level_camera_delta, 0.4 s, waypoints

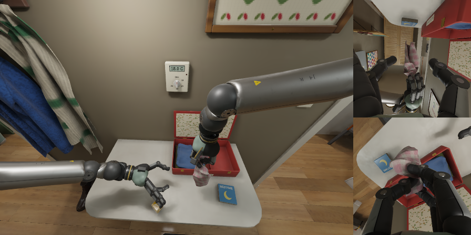R 106 449 258, 1 100 0, -83 0 55, 0, tips 0 1 140, 23 1 144, 0 17 150, -23 0 144. L -48 557 239, 95 31 1, 0 -1 100, 61, tips 0 42 145, 23 -101 130, 0 -37 147, -23 -101 131. Base. Camera 714, 0 64 77, 100 0 0

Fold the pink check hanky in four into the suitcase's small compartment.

R499497500500508500500t500503498i500499499m500483494r500499499 L538509496500498483488t500495500i500498499m500505500r500499499 B500500500
